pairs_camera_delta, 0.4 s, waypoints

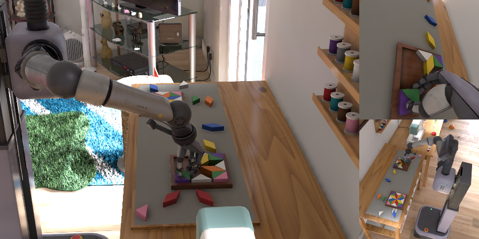R 15 146 1519, -20 96 22, 65 -4 76, 25, tips 13 21 105, 20 59 106, 5 59 106, -8 35 50. Base. Camera 839, -1 -90 -44

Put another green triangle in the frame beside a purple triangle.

position x=-2 y=-9 z=-6 rotation rx=-0.1 ry=-0.1 rz=+0.1 grip=+20 thumb thumb_x=+0 thumb_y=-9 thumb_z=+0 index index_x=-1 index_y=+11 index_z=-1 middle middle_x=+1 middle_y=+12 middle_z=-1 ring ring_x=+0 ring_y=-1 ring_z=+4 | base forward=+0 left=+0 turn_left=+0.0
